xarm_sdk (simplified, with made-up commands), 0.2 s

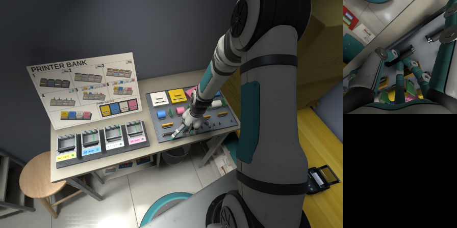R 446 -191 24, 1 0 -100, 97 -23 1, 10, tips 0 -14 147, 106 -35 135, 7 10 147, -7 10 147, -106 -35 134. Base. Camera 148 174 815, 44 -34 -83, -49 -87 10
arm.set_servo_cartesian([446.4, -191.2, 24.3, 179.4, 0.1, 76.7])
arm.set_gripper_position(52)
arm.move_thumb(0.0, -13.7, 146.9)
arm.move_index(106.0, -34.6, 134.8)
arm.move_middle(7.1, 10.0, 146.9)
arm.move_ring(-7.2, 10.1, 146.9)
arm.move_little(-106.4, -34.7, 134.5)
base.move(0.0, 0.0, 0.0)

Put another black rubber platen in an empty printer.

arm.set_servo_cartesian([447.0, -190.0, 37.4, 179.4, 0.1, 76.7])
arm.set_gripper_position(0)
arm.move_thumb(0.0, -9.4, 144.3)
arm.move_index(100.0, -32.6, 138.8)
arm.move_middle(4.5, 6.5, 145.0)
arm.move_ring(-4.5, 6.5, 145.0)
arm.move_little(-100.4, -32.7, 139.5)
base.move(-0.2, 0.1, 0.0)
